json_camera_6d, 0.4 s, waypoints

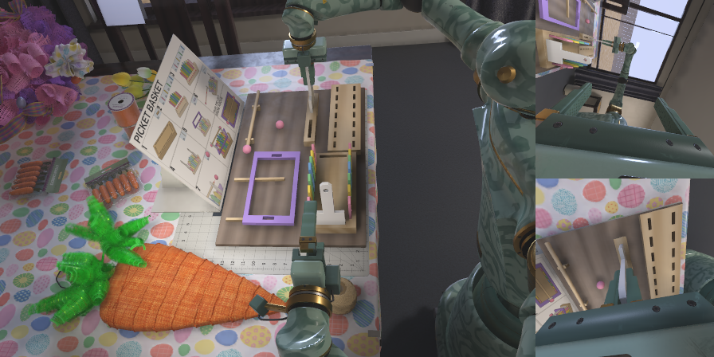R 114 -273 1409, 17 65 74, 98 -3 -20, 7. L 79 87 860, 12 -76 64, -18 -65 -74, 110. Base. Camera 1011, -16 -65 -74
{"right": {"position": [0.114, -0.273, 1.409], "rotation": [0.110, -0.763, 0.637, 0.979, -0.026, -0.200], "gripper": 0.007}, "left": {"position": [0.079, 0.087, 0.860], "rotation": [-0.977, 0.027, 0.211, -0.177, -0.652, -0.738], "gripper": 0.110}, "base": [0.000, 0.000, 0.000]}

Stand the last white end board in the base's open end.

{"right": {"position": [0.108, -0.298, 1.376], "rotation": [0.139, -0.763, 0.631, 0.976, -0.005, -0.220], "gripper": 0.000}, "left": {"position": [0.079, 0.087, 0.860], "rotation": [-0.977, 0.027, 0.211, -0.177, -0.652, -0.738], "gripper": 0.110}, "base": [0.000, 0.000, 0.000]}
